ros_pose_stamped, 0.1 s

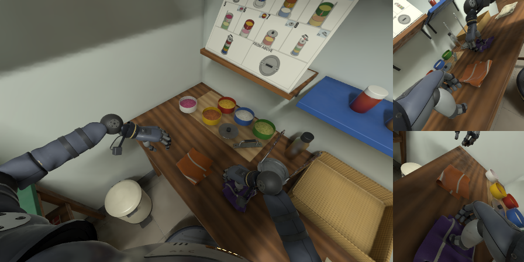R 375 -110 24, -4 -3 -100, 69 72 -5, 40, tips 15 19 124, 21 75 126, 4 74 125, -13 75 122, -27 77 110. L 458 218 113, 6 -17 -98, -29 94 -18, 40, tips 15 -20 125, 21 -75 125, 4 -75 125, -13 -75 122, -28 -77 109. Base. Head 8 52. Camera 124 10 697, 61 9 -79, 14 -99 0
right_pose: {position: {x: 0.3745, y: -0.1095, z: 0.0238}, orientation: {x: -0.372, y: -0.928, z: 0.021, w: 0.012}}
right_gripper: {position: 0.0403}
right_thumb: {thumb_x: 0.0149, thumb_y: 0.0192, thumb_z: 0.1243}
right_index: {index_x: 0.0214, index_y: 0.0747, index_z: 0.1258}
right_middle: {middle_x: 0.0044, middle_y: 0.0742, middle_z: 0.1255}
right_ring: {ring_x: -0.0127, ring_y: 0.0750, ring_z: 0.1215}
right_little: {little_x: -0.0270, little_y: 0.0773, little_z: 0.1095}
left_pose: {position: {x: 0.4579, y: 0.2184, z: 0.1128}, orientation: {x: -0.149, y: 0.985, z: -0.088, w: 0.015}}
left_gripper: {position: 0.0400}
left_thumb: {thumb_x: 0.0146, thumb_y: -0.0196, thumb_z: 0.1246}
left_index: {index_x: 0.0214, index_y: -0.0746, index_z: 0.1252}
left_middle: {middle_x: 0.0042, middle_y: -0.0748, middle_z: 0.1249}
left_ring: {ring_x: -0.0128, ring_y: -0.0750, ring_z: 0.1218}
left_little: {little_x: -0.0280, little_y: -0.0770, little_z: 0.1089}
base: {forward: 0.0000, left: 0.0000, turn_left: 0.000}
head: {pan: 0.140, tilt: 0.908}

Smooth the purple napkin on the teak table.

right_pose: {position: {x: 0.3746, y: -0.1094, z: 0.0239}, orientation: {x: -0.372, y: -0.928, z: 0.021, w: 0.012}}
right_gripper: {position: 0.0300}
right_thumb: {thumb_x: 0.0149, thumb_y: 0.0244, thumb_z: 0.1243}
right_index: {index_x: 0.0214, index_y: 0.0687, index_z: 0.1258}
right_middle: {middle_x: 0.0044, middle_y: 0.0700, middle_z: 0.1255}
right_ring: {ring_x: -0.0127, ring_y: 0.0707, ring_z: 0.1215}
right_little: {little_x: -0.0271, little_y: 0.0750, little_z: 0.1087}
left_pose: {position: {x: 0.4582, y: 0.2187, z: 0.1128}, orientation: {x: -0.149, y: 0.985, z: -0.088, w: 0.015}}
left_gripper: {position: 0.0403}
left_thumb: {thumb_x: 0.0147, thumb_y: -0.0199, thumb_z: 0.1246}
left_index: {index_x: 0.0213, index_y: -0.0746, index_z: 0.1252}
left_middle: {middle_x: 0.0043, middle_y: -0.0749, middle_z: 0.1249}
left_ring: {ring_x: -0.0127, ring_y: -0.0751, ring_z: 0.1218}
left_little: {little_x: -0.0279, little_y: -0.0772, little_z: 0.1089}
head: {pan: 0.142, tilt: 0.908}
